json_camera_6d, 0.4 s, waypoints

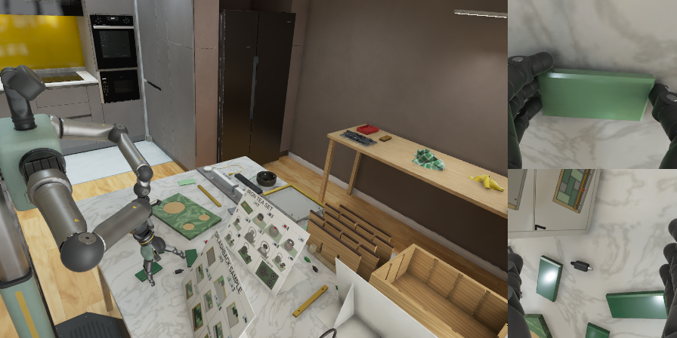R -339 382 1251, 34 81 47, -76 53 -36, 126, tips 0 -75 145, 23 72 147, 0 72 147, -23 72 147. L -543 296 1616, -9 87 48, 69 40 -60, 98, tips 0 61 145, 23 -42 147, 0 -55 146, -23 -55 147. Base. Camera 1080, 7 -88 -47
{"right": {"position": [-0.339, 0.382, 1.251], "rotation": [0.548, 0.240, -0.801, -0.765, 0.532, -0.364], "gripper": 0.126, "thumb": [0.000, -0.075, 0.145], "index": [0.023, 0.072, 0.147], "middle": [0.000, 0.072, 0.147], "ring": [-0.023, 0.072, 0.147]}, "left": {"position": [-0.543, 0.296, 1.616], "rotation": [0.715, -0.281, 0.640, 0.693, 0.403, -0.598], "gripper": 0.098, "thumb": [0.000, 0.061, 0.145], "index": [0.023, -0.042, 0.147], "middle": [0.000, -0.055, 0.146], "ring": [-0.023, -0.055, 0.147]}, "base": [0.000, 0.000, 0.000]}

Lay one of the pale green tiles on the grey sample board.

{"right": {"position": [-0.345, 0.356, 1.286], "rotation": [0.448, 0.356, -0.820, -0.842, 0.477, -0.253], "gripper": 0.100, "thumb": [0.000, -0.060, 0.145], "index": [0.023, 0.057, 0.147], "middle": [0.000, 0.057, 0.147], "ring": [-0.023, 0.057, 0.147]}, "left": {"position": [-0.543, 0.251, 1.604], "rotation": [0.716, -0.288, 0.636, 0.693, 0.398, -0.601], "gripper": 0.083, "thumb": [0.000, 0.037, 0.146], "index": [0.023, -0.037, 0.146], "middle": [0.000, -0.038, 0.146], "ring": [-0.023, -0.038, 0.147]}, "base": [0.000, 0.000, 0.000]}
